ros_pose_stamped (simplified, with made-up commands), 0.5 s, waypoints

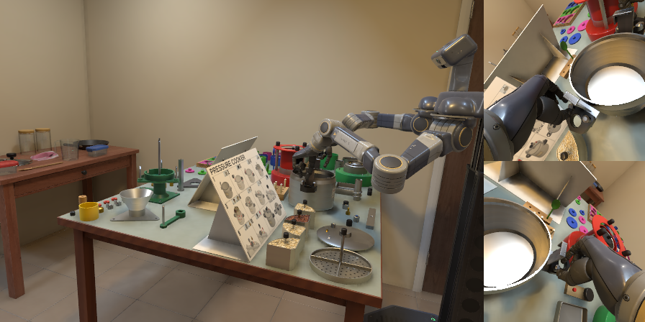R 510 -115 163, 0 -1 -100, 99 -16 0, 6, tips 15 32 125, 16 61 125, 6 43 74, -10 40 66, -21 39 59. L 553 141 162, 1 -1 -100, -87 49 -1, 5, tips 15 -32 124, 15 -61 126, 7 -43 74, -10 -41 66, -21 -39 59. Base. Camera 368 1457 493, 32 -92 -21, -94 -33 4
right_pose: {position: {x: 0.5099, y: -0.1149, z: 0.1631}, orientation: {x: 0.763, y: 0.647, z: -0.003, w: 0.001}}
right_gripper: {position: 0.0057}
right_thumb: {thumb_x: 0.0146, thumb_y: 0.0318, thumb_z: 0.1247}
right_index: {index_x: 0.0155, index_y: 0.0615, index_z: 0.1251}
right_middle: {middle_x: 0.0062, middle_y: 0.0434, middle_z: 0.0741}
right_ring: {ring_x: -0.0096, ring_y: 0.0403, ring_z: 0.0657}
right_little: {little_x: -0.0210, little_y: 0.0394, little_z: 0.0594}
left_pose: {position: {x: 0.5530, y: 0.1411, z: 0.1623}, orientation: {x: -0.504, y: 0.864, z: -0.005, w: 0.001}}
left_gripper: {position: 0.0050}
left_thumb: {thumb_x: 0.0151, thumb_y: -0.0323, thumb_z: 0.1245}
left_index: {index_x: 0.0154, index_y: -0.0612, index_z: 0.1257}
left_middle: {middle_x: 0.0066, middle_y: -0.0434, middle_z: 0.0741}
left_ring: {ring_x: -0.0101, ring_y: -0.0406, ring_z: 0.0656}
left_little: {little_x: -0.0214, little_y: -0.0388, little_z: 0.0594}
base: {forward: 0.0000, left: 0.0000, turn_left: 0.000}

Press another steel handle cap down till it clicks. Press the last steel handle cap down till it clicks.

right_pose: {position: {x: 0.5096, y: -0.1151, z: 0.1611}, orientation: {x: 0.766, y: 0.643, z: 0.001, w: -0.001}}
right_gripper: {position: 0.0000}
right_thumb: {thumb_x: 0.0147, thumb_y: 0.0423, thumb_z: 0.1248}
right_index: {index_x: 0.0166, index_y: 0.0519, index_z: 0.1261}
right_middle: {middle_x: 0.0061, middle_y: 0.0433, middle_z: 0.0742}
right_ring: {ring_x: -0.0097, ring_y: 0.0406, ring_z: 0.0649}
right_little: {little_x: -0.0216, little_y: 0.0394, little_z: 0.0590}
left_pose: {position: {x: 0.5538, y: 0.1412, z: 0.1618}, orientation: {x: -0.504, y: 0.864, z: 0.001, w: 0.001}}
left_gripper: {position: 0.0000}
left_thumb: {thumb_x: 0.0152, thumb_y: -0.0409, thumb_z: 0.1245}
left_index: {index_x: 0.0170, index_y: -0.0506, index_z: 0.1259}
left_middle: {middle_x: 0.0066, middle_y: -0.0433, middle_z: 0.0741}
left_ring: {ring_x: -0.0101, ring_y: -0.0406, ring_z: 0.0658}
left_little: {little_x: -0.0211, little_y: -0.0388, little_z: 0.0594}
